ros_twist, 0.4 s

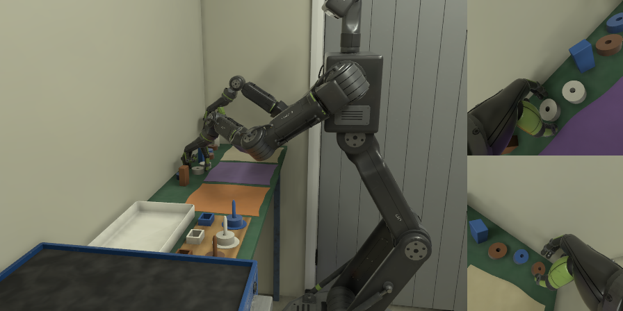R 578 -383 123, 0 0 -100, 100 0 0, 42, tips 15 18 125, 24 76 125, 7 75 125, -10 40 66, -21 39 59. L 583 -69 24, 0 -1 -100, -97 25 0, 64, tips 15 -7 125, 24 -86 126, 6 -86 126, -10 -40 66, -21 -39 59. Base. Camera 135 1478 532, 18 -94 -28, -98 -18 -2

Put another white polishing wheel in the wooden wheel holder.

right_twist: {linear: {x: 0.000, y: 0.000, z: 0.000}, angular: {x: 0.00, y: 0.00, z: 0.00}}
right_gripper: {position: 0.042}
right_thumb: {thumb_x: 0.000, thumb_y: 0.000, thumb_z: 0.000}
right_index: {index_x: 0.000, index_y: 0.000, index_z: 0.000}
right_middle: {middle_x: 0.000, middle_y: 0.000, middle_z: 0.000}
right_ring: {ring_x: 0.000, ring_y: 0.000, ring_z: 0.000}
right_little: {little_x: 0.000, little_y: 0.000, little_z: 0.000}
left_twist: {linear: {x: -0.002, y: -0.001, z: -0.014}, angular: {x: 0.00, y: 0.00, z: 0.00}}
left_gripper: {position: 0.064}
left_thumb: {thumb_x: 0.000, thumb_y: 0.000, thumb_z: 0.000}
left_index: {index_x: 0.000, index_y: 0.000, index_z: 0.000}
left_middle: {middle_x: 0.000, middle_y: 0.000, middle_z: 0.000}
left_ring: {ring_x: 0.000, ring_y: 0.000, ring_z: 0.000}
left_little: {little_x: 0.000, little_y: 0.000, little_z: 0.000}
cmd_vel: {linear: {x: 0.000, y: 0.000}, angular: {z: 0.000}}
